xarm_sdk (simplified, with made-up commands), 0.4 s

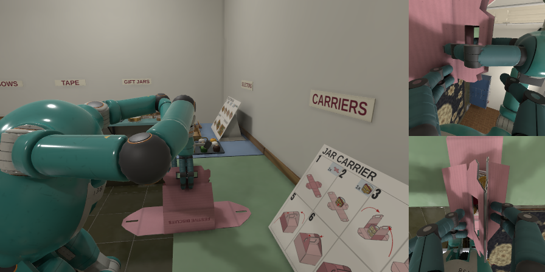R 441 -100 135, 0 -1 -100, 4 -100 1, 46, tips 0 -31 145, 12 33 147, -12 32 147. L 394 -81 171, 3 -94 -34, 0 -34 94, 85, tips 0 52 145, 12 -51 147, -12 -50 147. Base. Camera 432 -804 471, 10 96 -26, 99 -10 -1
right.set_servo_cartesian([441.4, -100.5, 134.7, 179.4, 0.1, 2.3])
right.set_gripper_position(313)
right.move_thumb(0.0, -31.1, 145.4)
right.move_index(11.5, 32.6, 146.7)
right.move_middle(-11.5, 32.4, 146.7)
left.set_servo_cartesian([393.9, -80.9, 170.7, 110.2, -0.4, 1.8])
left.set_gripper_position(572)
left.move_thumb(0.0, 51.5, 145.3)
left.move_index(11.5, -51.0, 146.7)
left.move_middle(-11.5, -50.0, 147.2)
base.move(0.0, 0.0, 0.0)

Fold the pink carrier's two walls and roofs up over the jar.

right.set_servo_cartesian([440.6, -99.6, 127.9, 179.0, 0.2, 2.3])
right.set_gripper_position(240)
right.move_thumb(0.0, -23.5, 144.0)
right.move_index(11.5, 27.7, 145.7)
right.move_middle(-11.5, 28.0, 145.7)
left.set_servo_cartesian([385.9, -45.0, 166.5, 110.3, -0.4, 0.6])
left.set_gripper_position(596)
left.move_thumb(0.0, 51.4, 145.7)
left.move_index(11.5, -52.2, 146.6)
left.move_middle(-11.5, -53.4, 146.4)
base.move(0.1, 0.2, 0.0)
